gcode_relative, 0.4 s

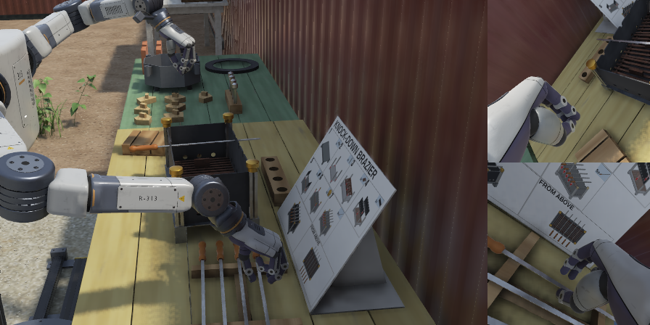R 650 -461 51, 0 0 -100, 100 -4 0, 21, tips 15 28 125, 24 65 125, 6 65 125, -9 40 66, -21 39 59. L 520 302 293, 0 0 -100, -91 42 0, 0, tips 14 -43 121, 23 -49 125, 5 -50 125, -10 -42 60, -21 -40 55. Base. Camera 501 -1454 732, 11 91 -39, 99 -12 -2

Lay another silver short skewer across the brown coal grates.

T1 G91 G1 X-1.2 Y-1.0 Z-16.2 A0.0 B0.0 C-0.5 S10.6
T1 M100 (thumb) 0.0 6.0 0.0
T1 M100 (index) 0.0 -5.1 0.0
T1 M100 (middle) 0.0 -5.6 0.3
